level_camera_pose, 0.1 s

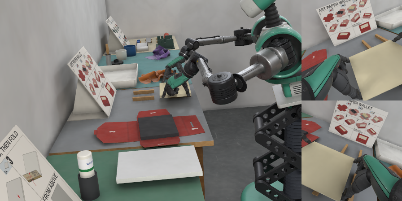R 73 557 1962, -4 94 -34, -100 -3 2, 72, tips 14 -12 123, 15 106 124, 6 44 75, -10 40 66, -21 39 59. L 69 560 1740, -1 94 33, 100 2 -1, 72, tips 13 12 122, 15 -106 124, 6 -44 75, -10 -40 66, -21 -39 60. Base. Camera 618, -3 31 95, 100 8 0
R518639740496594466400497502072t500500500i500500500m500500500r500500500l500500500 L517640685499594533600502499072t500500500i500500500m500500500r500500500l500500500 B500500500

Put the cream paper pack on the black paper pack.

R514639725497594465400496499069t510501501i505500500l500500501 L514640672499594534600501500071t512498500i505498500
